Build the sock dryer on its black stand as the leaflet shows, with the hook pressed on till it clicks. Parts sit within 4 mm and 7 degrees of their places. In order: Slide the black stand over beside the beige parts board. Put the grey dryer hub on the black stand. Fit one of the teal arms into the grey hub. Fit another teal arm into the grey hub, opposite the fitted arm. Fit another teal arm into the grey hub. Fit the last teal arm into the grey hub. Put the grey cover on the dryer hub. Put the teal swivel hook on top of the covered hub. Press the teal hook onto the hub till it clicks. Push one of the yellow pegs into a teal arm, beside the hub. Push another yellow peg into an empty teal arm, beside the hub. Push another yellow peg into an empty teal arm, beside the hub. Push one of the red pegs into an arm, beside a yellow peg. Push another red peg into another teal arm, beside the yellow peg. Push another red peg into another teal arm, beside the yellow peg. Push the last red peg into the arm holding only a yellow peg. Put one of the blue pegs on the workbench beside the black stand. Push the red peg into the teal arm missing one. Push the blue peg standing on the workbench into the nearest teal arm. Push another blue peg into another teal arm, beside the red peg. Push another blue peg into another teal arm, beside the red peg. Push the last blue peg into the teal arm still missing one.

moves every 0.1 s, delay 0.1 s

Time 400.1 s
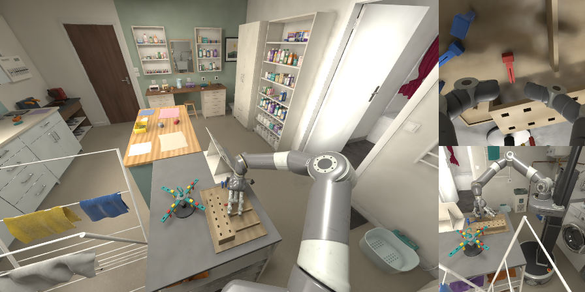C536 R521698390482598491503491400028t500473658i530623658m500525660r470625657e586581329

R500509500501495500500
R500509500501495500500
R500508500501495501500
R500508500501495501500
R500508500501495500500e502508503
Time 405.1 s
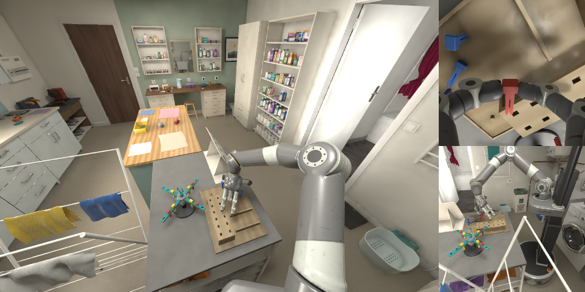C536 R519688386506599491453495412015t500478657i530604672m500516660r470601673e570567327

R491487494493527488500i500495503m500492496r500494503
R492489494491526488500i500494503
R492490494490525489500
R491492494489525491500
R492493494489524492500t500505498i500497501e484517513
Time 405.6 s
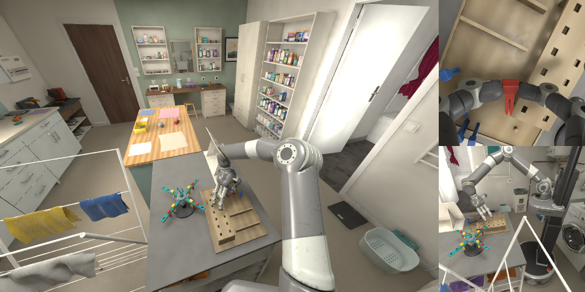C536 R515683383515594471418495443015t500478658i530598675m500516660r470595676e555569332

R492493493488524493500e488518513
R492493492487525494500i500497501r500499500e490519513
R491494493486526495500e494521513
R492496493485526496500
R493497493484526498500
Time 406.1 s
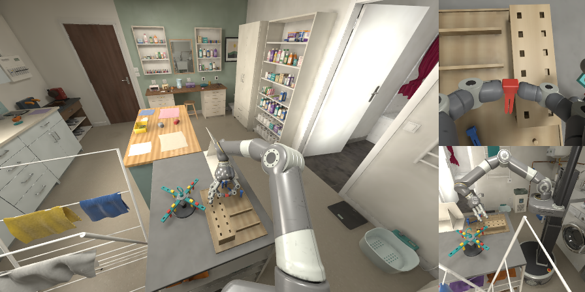C536 R509679378501580441400497495015t500478658i530595676m500516660r470594676e550580339

R492497492484526500500
R493498492484526502500
R493499492484526504500
R493500492484526505500
R493500492484525507500
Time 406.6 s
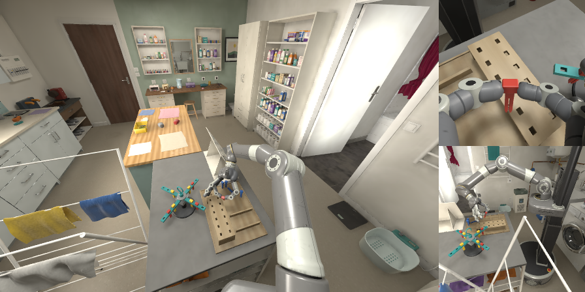C536 R504677373464558427410499544015t500478658i530595676m500516660r470594676e559589342

R493501491486526508500
R494504491487527509500
R496506491489526510500
R497508493491524510500
R498508495493521509500
